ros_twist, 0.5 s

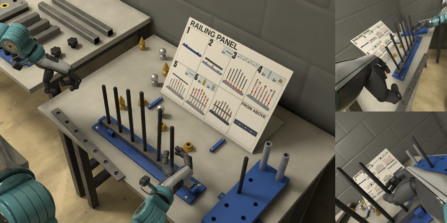R 534 -249 127, 57 81 -11, 82 -58 -1, 16, tips 15 30 124, 24 61 125, 6 62 125. L 456 148 171, -15 -21 -97, -82 58 0, 23, tips 17 -20 107, 16 -74 108, 6 -43 74. Base. Camera -44 -760 1117, 51 47 -73, 67 -74 0

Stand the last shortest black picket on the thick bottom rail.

right_twist: {linear: {x: 0.000, y: 0.000, z: 0.002}, angular: {x: 0.00, y: 0.00, z: 0.00}}
right_gripper: {position: 0.024}
right_thumb: {thumb_x: 0.000, thumb_y: 0.000, thumb_z: 0.000}
right_index: {index_x: 0.000, index_y: 0.000, index_z: 0.000}
right_middle: {middle_x: 0.002, middle_y: 0.002, middle_z: 0.000}
left_twist: {linear: {x: 0.000, y: 0.000, z: 0.000}, angular: {x: 0.00, y: 0.00, z: 0.00}}
left_gripper: {position: 0.023}
left_thumb: {thumb_x: 0.000, thumb_y: 0.000, thumb_z: 0.000}
left_index: {index_x: 0.000, index_y: 0.000, index_z: 0.000}
left_middle: {middle_x: 0.000, middle_y: 0.000, middle_z: 0.000}
cmd_vel: {linear: {x: 0.000, y: 0.000}, angular: {z: 0.000}}
